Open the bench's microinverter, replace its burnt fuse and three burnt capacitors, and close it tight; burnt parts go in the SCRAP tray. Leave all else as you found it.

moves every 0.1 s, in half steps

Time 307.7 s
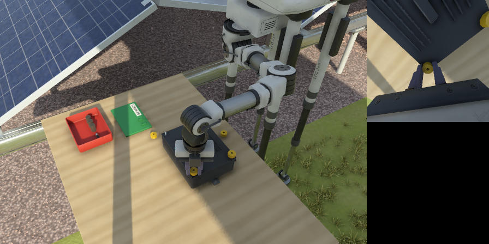C545 R505712406500600500600500499024e577663461

R499498501500624500500
R499498501497626500500
R499498501497626500500
R499498501500624500500
R499498501499624501500
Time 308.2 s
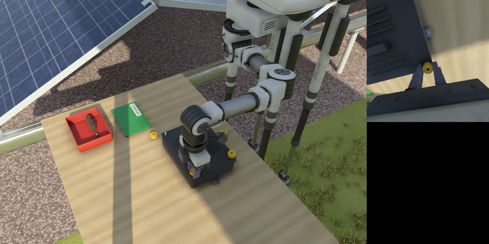C545 R505712406500600500532500405024e577667460

R499498501499624501500
R499498501499624501500
R499498501499624501500
R499498501499624501500
R497498500499624501500
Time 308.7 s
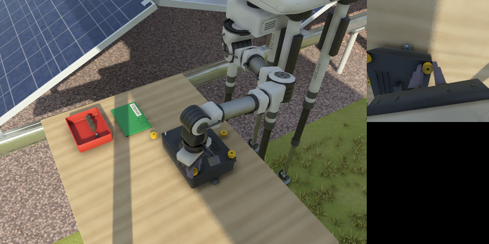C545 R505712406500600500429500429024e576669460

R497498500499624501500
R497498500499624501500
R497498500499626501500
R497498500499618501510
R497498500499574501508
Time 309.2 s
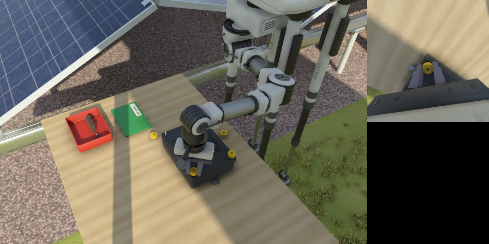C545 R505712406500600500403500522024e576671459

R497498500499528501500
hold
hold
R503500500500500500500
hold
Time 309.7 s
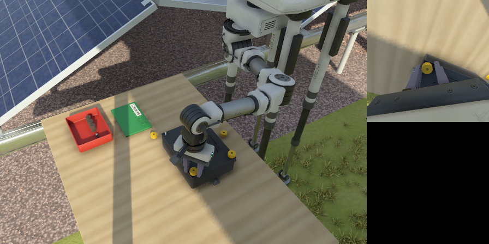C545 R504712406500600500410500543032e576671459

hold
hold
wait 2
R500500500500450500500
R500500500501400501500
R500498500501380501500
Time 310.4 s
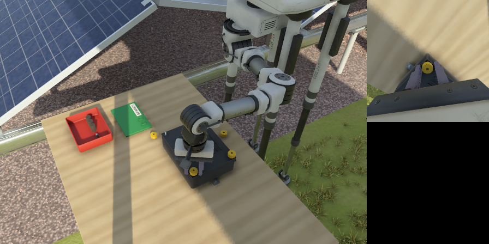C545 R504712406500600500400500499032e577670460

R500500500500378500500e500500500
R500500500500378500500
R500502500500378500500
R500500500500378500500
R500500500501376501500
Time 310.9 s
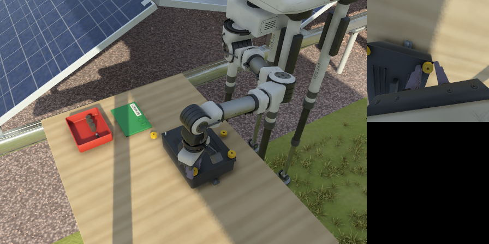C545 R504712406500600500457500410032e577669460

R499500499501376501500
R501500499500378500500
R500500500500378500500
R500500500500376500500
R500500500500378500500
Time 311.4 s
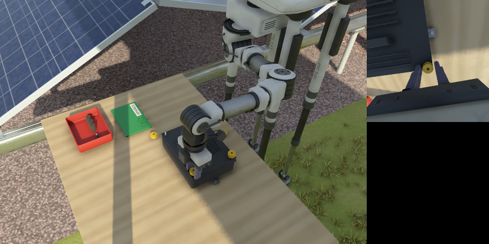C545 R504712406500600500563500422032e577666460

R500500500500378500500
R500500500500378500500
R500500500500376500500
R500500500500376500500
R500498500500378500500e500492503
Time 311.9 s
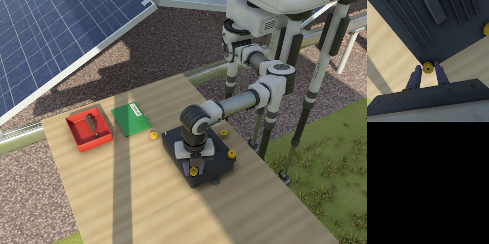C545 R504712406500600500597500523032e576662461

R500500500500378500500
R500500500500378500500
R500500500500378500500
R500500500500386500483
R500500500500426500500
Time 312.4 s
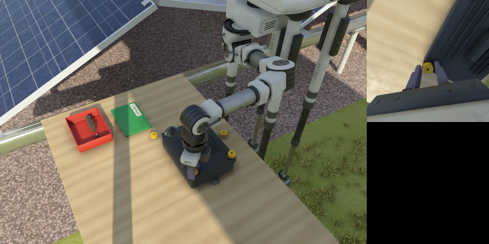C545 R504712406500600500528500596032e576659462

hold
R500500500500496500500
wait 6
R501502499
hold
hold
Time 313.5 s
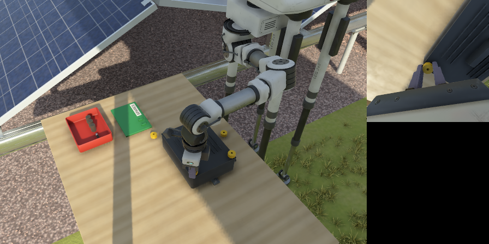C545 R504712406500600500523500597024e576658462

R501502499500546500500
R501502499500594500500
R501502499500614500500
R501502499500616500500
R501502499500618500500
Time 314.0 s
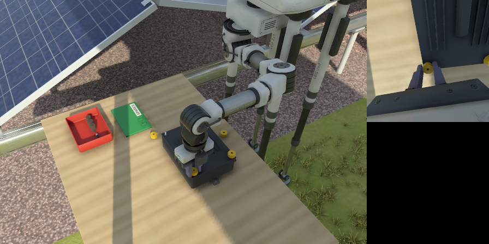C545 R504712406500600500583500556024e576661462

R500502497500618500500
R500502497500618500500
R500502497500618500500
R500502497500618500500
R500502497500618500500
